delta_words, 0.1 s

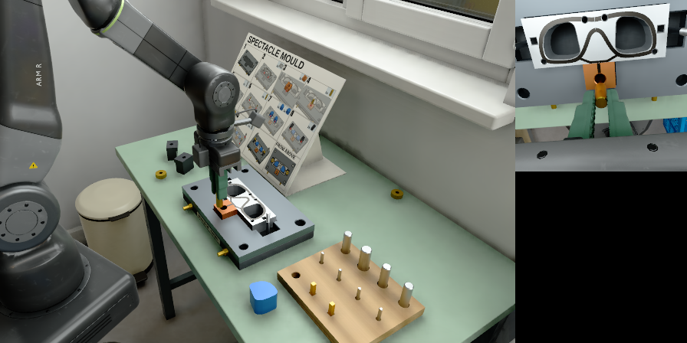R -79 523 710, 0 100 0, 52 0 -85, 13. Camera 611, 0 56 83, 100 0 0

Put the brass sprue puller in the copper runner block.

R right 3 down 2 away 3 tipaway 0 close 13
